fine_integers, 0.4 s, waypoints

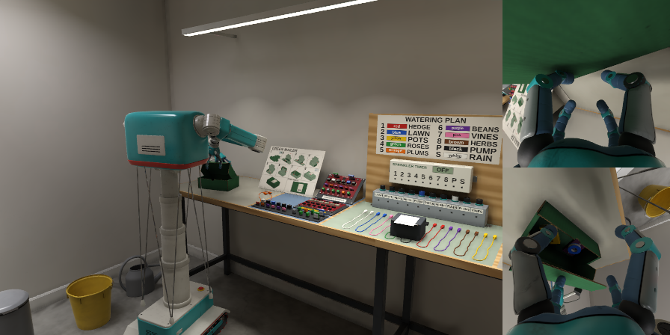R 323 -77 1037, 16 28 -95, -8 96 27, 106, tips 0 -59 123, 59 0 123, 0 60 123, -60 0 123. L 541 -44 953, -3 -51 -86, -20 84 -50, 56, tips 0 37 123, 32 0 122, 0 -33 122, -33 0 122. Base. Camera -1539 -1338 1454, 87 46 -20, 46 -89 -2
32350,-7657,103699,-792,29466,4105,10552,0,-5939,12303,5914,0,12305,0,5952,12308,-6010,0,12314,54136,-4379,95339,2886,-29402,8044,5629,0,3684,12257,3179,0,12206,0,-3285,12208,-3281,0,12242,0,0,0

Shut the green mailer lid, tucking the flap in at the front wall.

31434,-3782,101623,-613,30352,2560,10566,0,-5957,12299,5951,0,12299,0,5952,12352,-5984,0,12321,54099,-4375,95338,2878,-29415,8055,6840,0,4089,12307,4588,0,12329,0,-4101,12338,-4097,0,12358,2,1,0
